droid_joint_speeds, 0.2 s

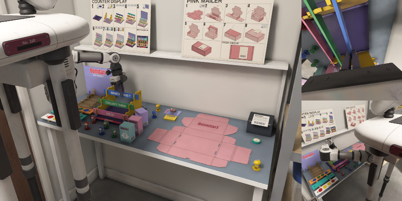R joints -59 99 99 98 74 74 55, 756 65 130, 0 -17 -98, 100 0 0, 5. Torso joints 677. Base. Camera -439 -775 737, 80 43 -41, 46 -89 -4

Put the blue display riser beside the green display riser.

[-0.01, 0.00, 0.00, 0.01, 0.00, 0.00, 0.00, 0.84, 0.000, 0.000, 0.000, 0.00]
